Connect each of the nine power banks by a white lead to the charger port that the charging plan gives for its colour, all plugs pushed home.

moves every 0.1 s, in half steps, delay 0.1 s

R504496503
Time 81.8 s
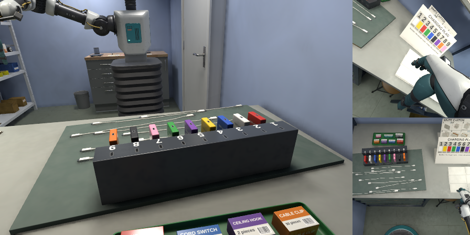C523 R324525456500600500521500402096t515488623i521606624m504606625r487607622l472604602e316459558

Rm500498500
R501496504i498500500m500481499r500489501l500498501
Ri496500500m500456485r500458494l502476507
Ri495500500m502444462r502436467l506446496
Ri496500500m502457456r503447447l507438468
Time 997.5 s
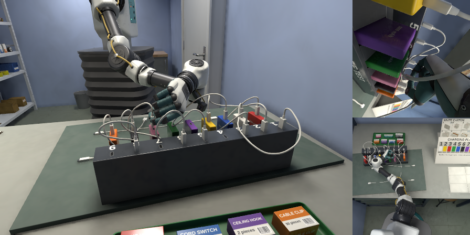C523 R478551370413539470532497405000t518536606i519556607m507545563r490543556l478542551e447525454

R499494504503498493500
R500496502
hold
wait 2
R499496504
R499498506
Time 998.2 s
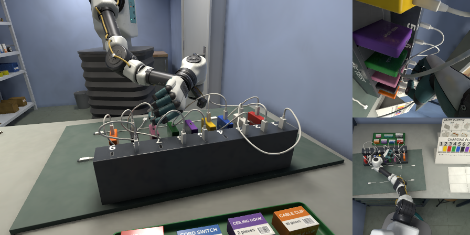C523 R478550370415542470532498405000t518536606i519556607m507545563r490543556l478542551e446525453

hold
R499500504
R500500502
R498502502
hold
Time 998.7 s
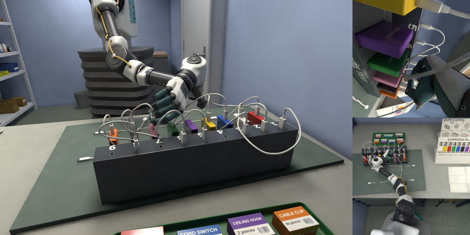C523 R478551371415542470532498405000t518536606i519556607m507545563r490543556l478542551e446525453

hold
hold
hold
R500500502
hold
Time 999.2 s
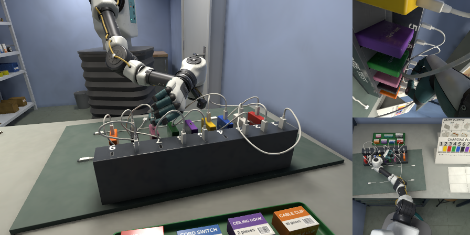C523 R478551371415543470532498405000t518536606i519556607m507545563r490543556l478542551e446525453

R499500504
hold
hold
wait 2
R497502504
R497504504498500500500
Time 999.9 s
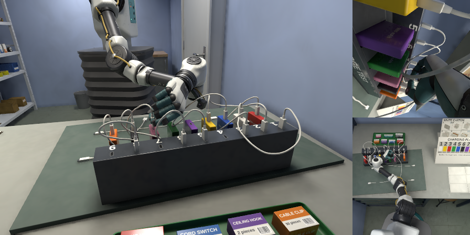C523 R478552371415543470532497405000t518536606i519556607m507545563r490543556l478542551e446525453

R497506504496500499500
R499506504494500499500
R499506504
R499508504498500500500
hold
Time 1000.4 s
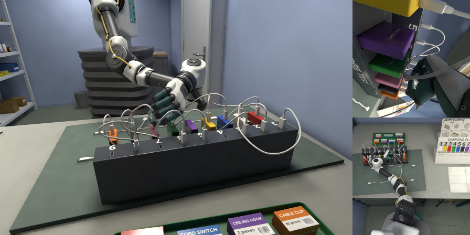C523 R478552371415542468532494406000t517536606i519556607m507545563r490543556l478542551e446526454

hold
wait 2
R498508502
R498512502
R498514502
hold
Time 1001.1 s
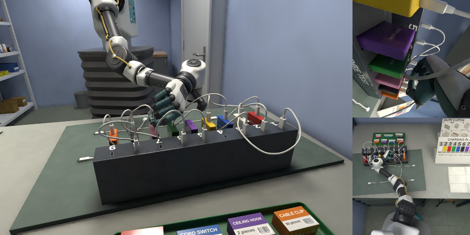C523 R478552370415542468532493406000t516537605i519557608m507545563r490543556l478542551e446526454

R499512504
R499512504
R499514506
R499514506t507521488
R499514506
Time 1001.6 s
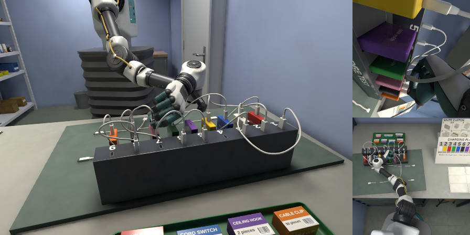C523 R478553370415543468532493406000t514538603i518557608m507545563r490543556l478542551e447526454

hold
hold
R499512508500500502500
R496510509496500499500
R496510511492500499500
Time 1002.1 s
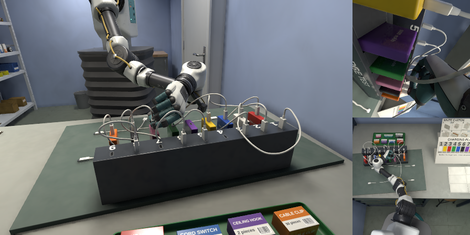C523 R478553370416542467532491406000t514538603i518557608m507545563r490543556l478542551e446526454

R496510511490500498500t509520489
R498510512492500500500
hold
hold
hold
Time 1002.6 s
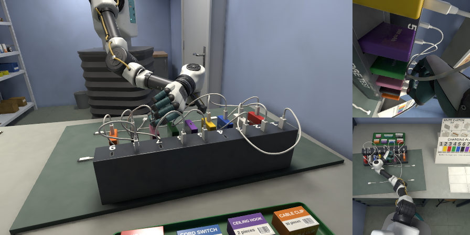C523 R478553371416541465532485406000t516538604i518557608m507545563r490543556l478542551e445527455

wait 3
R499516508500500500500
R499518508498500500500
R499518508496500499500t505520488i505478484
hold
R499520506
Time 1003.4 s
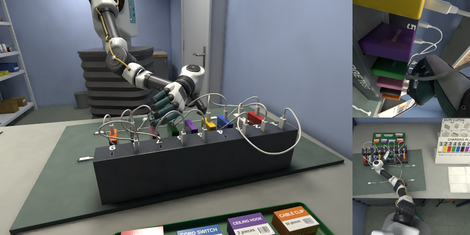C523 R478553371417541464531481407000t514538603i518557608m507545563r490543556l478542551e445527455

hold
hold
R499516508
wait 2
R499518508
R499520508500500502500
hold
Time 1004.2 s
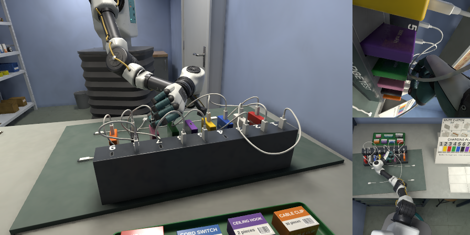C523 R478554371417541464531481407000t512539603i518558608m507545563r490543556l478542551e445527456

R498520510500498502500
R498520510500498502500
R499522508
hold
hold
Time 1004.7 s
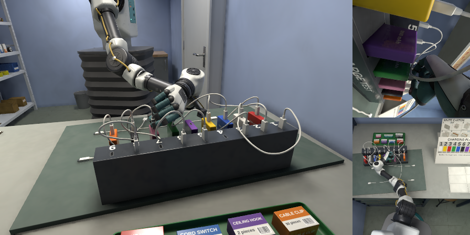C523 R478555371417541462532479408000t512540602i518558608m507545563r490543556l478542551e445528456

hold
hold
R499502504502500500500
R499504508
R499504508502500502500
R499502508t508518490i505477483l499500500
